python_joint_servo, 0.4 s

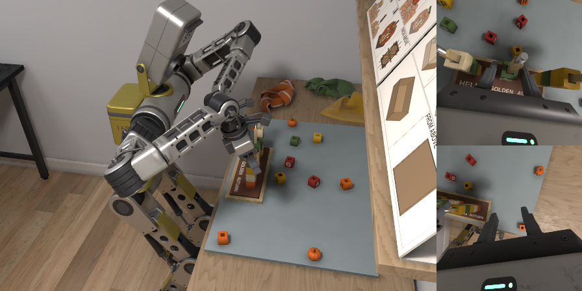R joints 142 67 -111 112 111 -88 20, 409 -276 276, 34 16 -93, 42 -91 0, 47. L joints 124 8 -107 127 75 -79 121, 372 -6 143, 64 0 -77, 0 -100 0, 47. Torso joints 335. Base. Camera 549 -1208 1027, -20 78 -59, 97 22 -4
right.servo_j([2.481, 1.175, -1.931, 1.951, 1.939, -1.534, 0.343])
right.gripper.move(0.047)
left.servo_j([2.172, 0.141, -1.870, 2.210, 1.308, -1.381, 2.110])
left.gripper.move(0.047)
torso.move(0.335)
base.move(0.000, 0.000, 0.000)

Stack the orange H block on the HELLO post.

right.servo_j([2.468, 1.159, -1.931, 1.945, 1.935, -1.516, 0.349])
left.servo_j([2.194, 0.148, -1.860, 2.204, 1.335, -1.375, 2.091])
